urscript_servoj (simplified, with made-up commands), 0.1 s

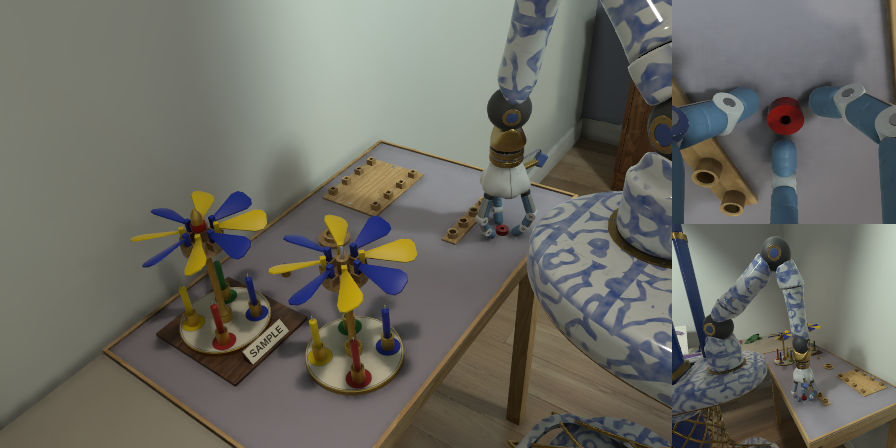R joints 25 43 12 132 -57 10 -97, 373 -77 15, 0 0 -100, -74 67 0, 37, tips 0 -26 147, 23 13 147, -23 13 146. Torso joints 562. Base. Camera -152 776 761, 62 -52 -59, -69 -71 -10
servoj([0.4276, 0.7590, 0.2039, 2.2993, -0.9930, 0.1733, -1.6969])
rq_move(188)
set_thumb([0.000, -0.026, 0.147])
set_index([0.023, 0.013, 0.147])
set_middle([-0.023, 0.013, 0.146])
set_torso([0.562])
set_base([0.000, 0.000, 0.0000])

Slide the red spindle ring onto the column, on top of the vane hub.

servoj([0.4234, 0.7587, 0.1995, 2.2999, -0.9951, 0.1700, -1.6942])
rq_move(194)
set_thumb([0.000, -0.023, 0.147])
set_index([0.020, 0.012, 0.147])
set_middle([-0.021, 0.012, 0.146])
set_base([0.000, 0.000, -0.0002])
